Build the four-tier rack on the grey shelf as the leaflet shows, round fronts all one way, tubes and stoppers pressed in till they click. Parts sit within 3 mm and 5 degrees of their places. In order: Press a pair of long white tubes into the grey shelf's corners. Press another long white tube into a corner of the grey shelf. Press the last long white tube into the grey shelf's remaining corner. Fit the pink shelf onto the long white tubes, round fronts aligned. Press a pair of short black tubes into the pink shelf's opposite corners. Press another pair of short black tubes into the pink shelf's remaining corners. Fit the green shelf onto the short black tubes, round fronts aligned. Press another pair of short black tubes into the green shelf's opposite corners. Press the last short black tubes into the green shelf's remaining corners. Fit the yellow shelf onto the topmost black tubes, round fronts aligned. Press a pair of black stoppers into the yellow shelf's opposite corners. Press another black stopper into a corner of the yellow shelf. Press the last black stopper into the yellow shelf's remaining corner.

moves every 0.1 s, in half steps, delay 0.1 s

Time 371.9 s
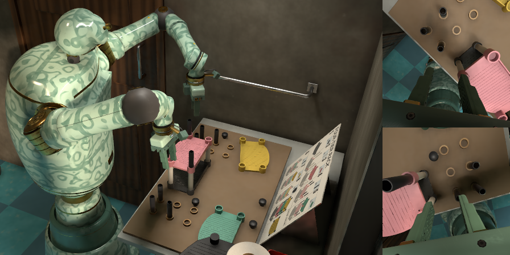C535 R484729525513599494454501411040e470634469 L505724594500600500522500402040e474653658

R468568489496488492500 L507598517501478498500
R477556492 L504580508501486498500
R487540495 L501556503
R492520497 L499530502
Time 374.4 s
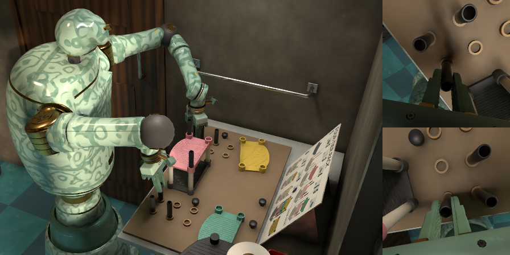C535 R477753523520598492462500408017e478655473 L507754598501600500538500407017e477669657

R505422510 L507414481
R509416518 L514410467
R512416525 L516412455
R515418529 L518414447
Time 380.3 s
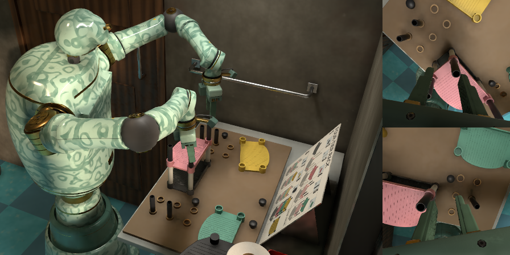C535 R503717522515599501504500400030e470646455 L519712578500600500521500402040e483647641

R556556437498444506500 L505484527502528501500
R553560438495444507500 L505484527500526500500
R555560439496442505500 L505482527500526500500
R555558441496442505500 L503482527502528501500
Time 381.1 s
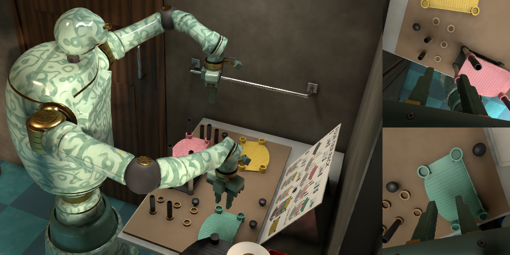C535 R530744491501600503582501443030e471674451 L521704590500600500476500403040e479648650

R538550463496476499500 L505482527500518500500
R522540478 L503482527500510500500
R511520493499498497500 L500488517
R504504501 L498496506500502500500
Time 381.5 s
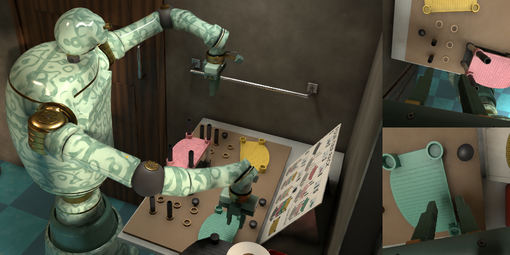C535 R538756481499600500592501461030e473683458 L523700597500600500462500407040e477648653

hold
hold
hold
hold
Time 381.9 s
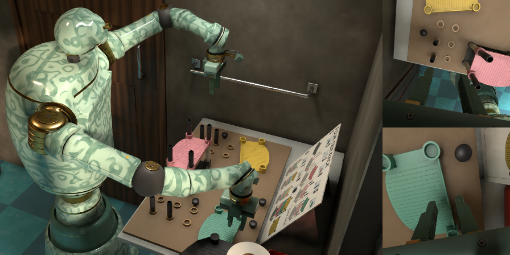C535 R539756481500600500592500461030e473683458 L523700597500600499461500408040e476648653

hold
R501498503
hold
hold
hold
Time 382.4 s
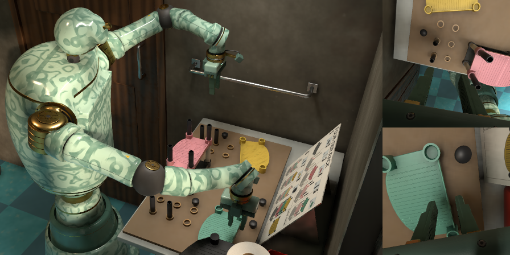C535 R539756482500600500592500461030e473683459 L523700597500600500461500408040e476648653

R496514494
R493530489500502500500
R496536492
R499536497
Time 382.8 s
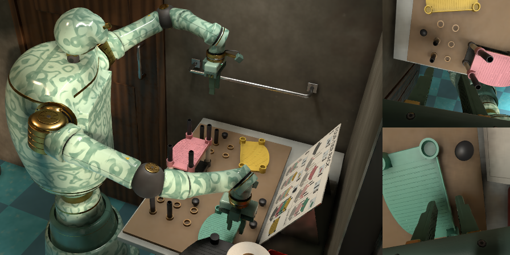C535 R539761480500600500592500460030e473685459 L523700597500600500461500408040e476648653

R497530501
R500522500
hold
R500502500
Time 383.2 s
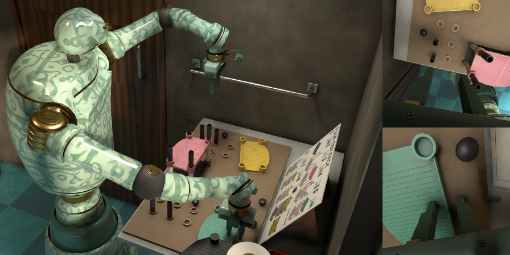C535 R539767480500600500592500460030e473689461 L523700597500600500461500408040e476648653

R498498499
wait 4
R500498500500500500470
hold
hold
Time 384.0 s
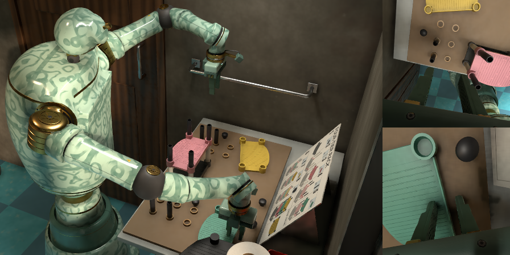C535 R539767480500600500592500460030e473689461 L523700597500600500461500408040e476648653

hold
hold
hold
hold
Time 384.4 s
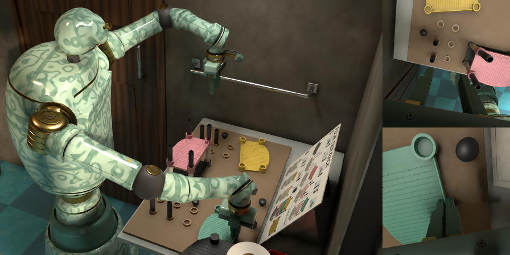C535 R539767480500600500592500460002e473689461 L523700597500600500461500408040e476648653

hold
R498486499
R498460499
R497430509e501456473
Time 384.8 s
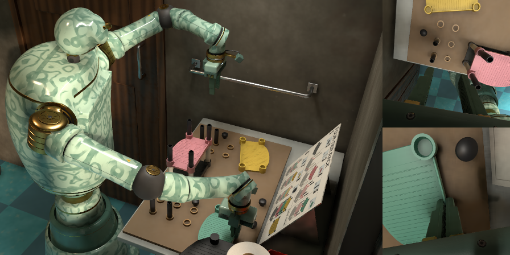C535 R539765480500600500592500460002e473689461 L523700597500600500461500408040e476648653

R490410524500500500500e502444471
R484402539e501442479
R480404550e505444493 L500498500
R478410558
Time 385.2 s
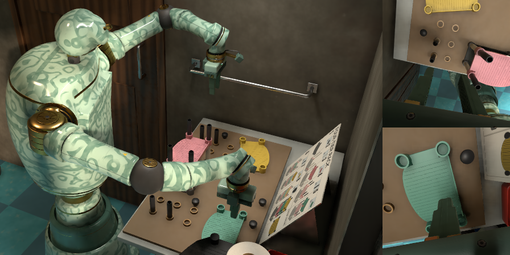C535 R536745487501600500592499460000e473678455 L523699597500600499461500408040e476648653

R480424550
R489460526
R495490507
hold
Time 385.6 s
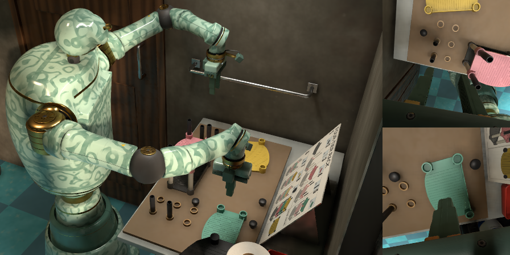C535 R533733495500600500592500460000e473669455 L523699597500600499461500408040e477648653

R500500500500500500500
R502508494
R508524484500498500530
R516542472
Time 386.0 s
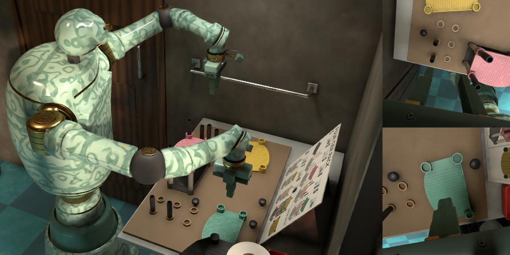C535 R534734494500600500592500460000e474669455 L523699597500600499461500408040e477648653

R523558464500496500500
R525564460
R523566459500496500500
R519558469
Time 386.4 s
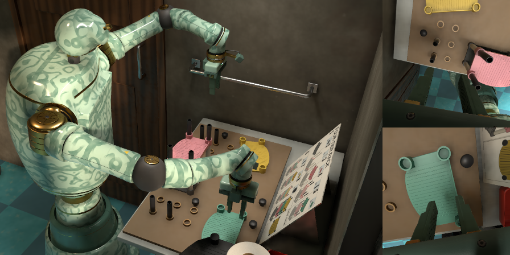C535 R539748486499600500593501462030e474677457 L523699597500600500461500408040e477648653

R513546481
R505528491
R501510496
hold
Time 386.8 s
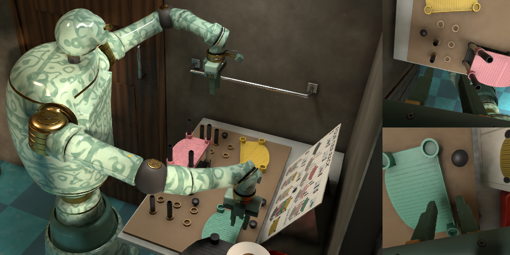C535 R541756482499600500593501463030e474684461 L523699597500600500461500408040e477648653

hold
hold
R498502499
R498514499
R499530497
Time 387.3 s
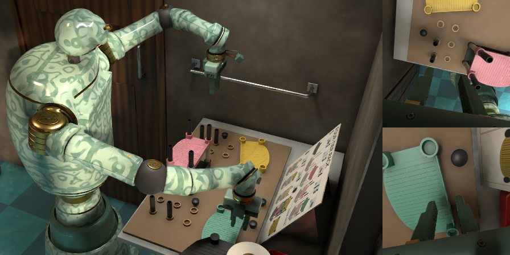C535 R541757482500600500593500463030e474684461 L523699597500600500461500408040e477648653

R501536498
R500536500
R497530501
R497522501
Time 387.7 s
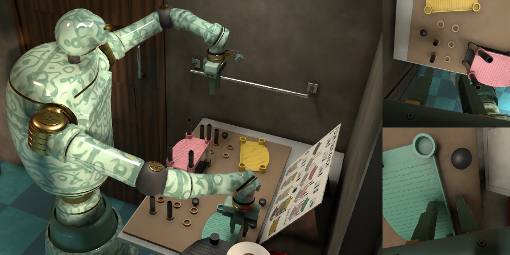C535 R541765481500600500593500463030e474688465 L523700597500600500461500408040e477648653

R500510500
R500502500
hold
hold
R500500500501500498470
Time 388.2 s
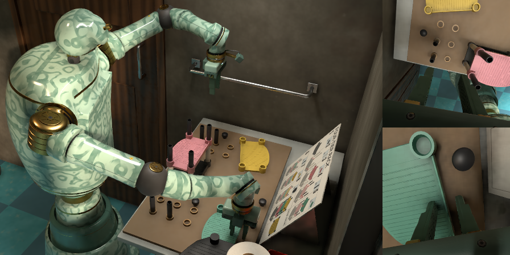C535 R541767481500600500593500463030e474690466 L523699597500600500461500408040e477648653

hold
hold
hold
R500486500
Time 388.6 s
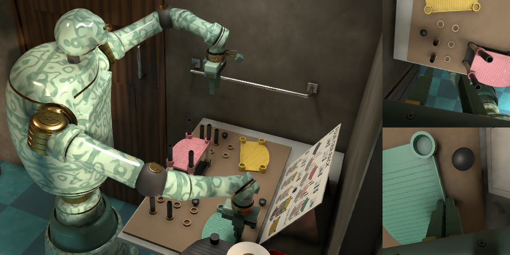C535 R541767481501600500593500463002e474690465 L523699597500600500461500408040e477648653

R500460500
R495430507e504456472
R488410521e502444471
R483402536e502442477
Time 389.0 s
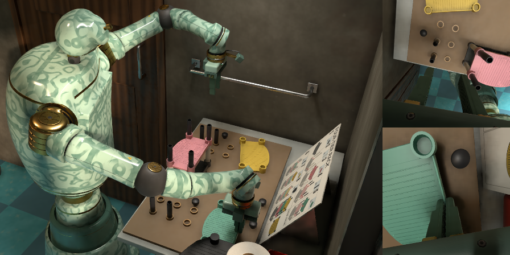C535 R541759482501600500593499463002e474685461 L523700597500600500461500408040e477648653

R478404550
R476408557499500502500
R475408559
R474408561
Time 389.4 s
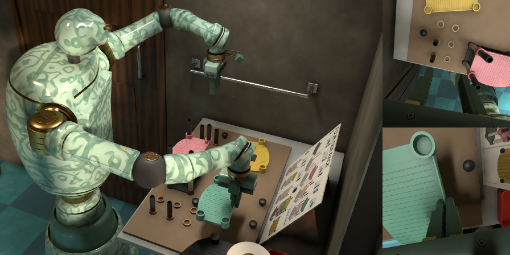C535 R537738492501600500593499463002e474673457 L523700597500600500461500408040e477648653

R472410562
R470416568
R469428576
R465450587
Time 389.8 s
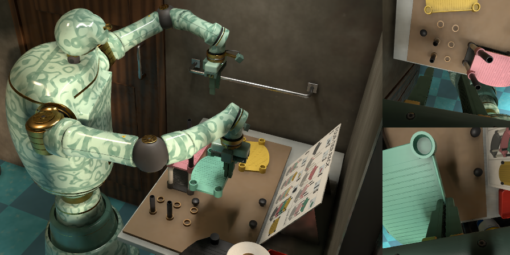C535 R531719506501600500593499463002e475661460 L523699597500600500461500408040e477648653

R460474596500502500500
R457488599
R456494601
R459498600e510484567
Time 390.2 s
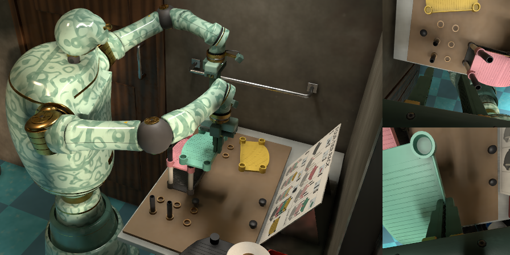C535 R523712526501600500593499462002e477655470 L523700597500600500461500408040e477648653

R459498598
R464502585
R472510562
R483510536
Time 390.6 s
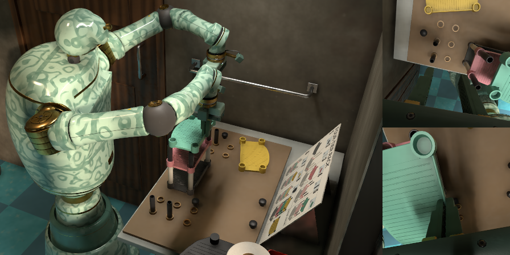C535 R514712548501600500593499462002e479652485 L523699597500600500461500408040e477648653

R493504513
hold
hold
hold
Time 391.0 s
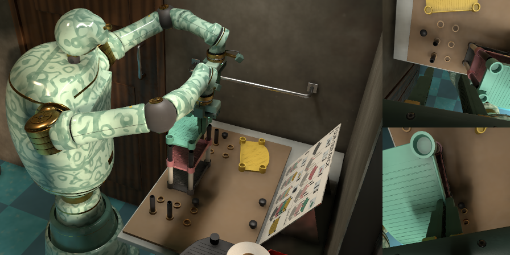C535 R512714552501600500593499462002e479653488 L523699597500600500461500408040e477648653

R500500500499502502500
hold
R499504497502502501500
R499510496504502501500
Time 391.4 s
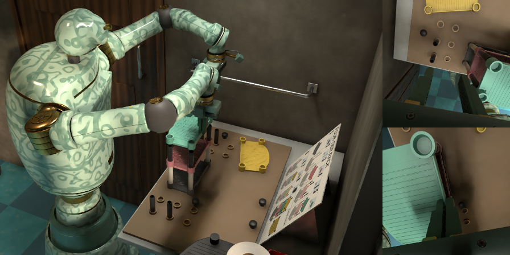C535 R512714552500600500592500461002e479653489 L523700597500600499461500408040e477648653

R501512498
R500512500
R498512499
R498512499
